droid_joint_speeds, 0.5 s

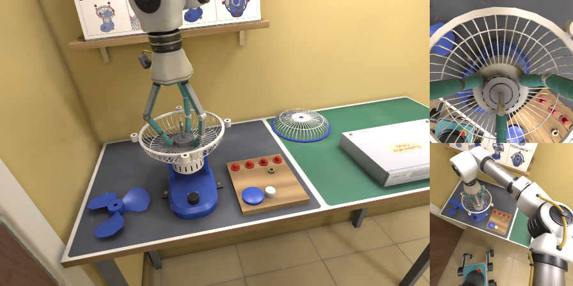R joints 79 32 -87 70 -99 84 -38, 621 -141 145, 0 -1 -100, -25 -97 1, 56, tips 0 -34 199, 29 17 199, -30 17 199. Torso joints 420. Base. Camera 182 62 454, 69 -45 -57, -59 -80 -8

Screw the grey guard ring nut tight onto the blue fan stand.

[0.02, 0.00, -0.03, 0.01, 0.02, -0.02, -1.35, 0.75, 0.000, 0.015, 0.000, -0.005, -0.003, 0.000, 0.014, -0.007, 0.000, 0.000, 0.000, 0.000, 0.000]
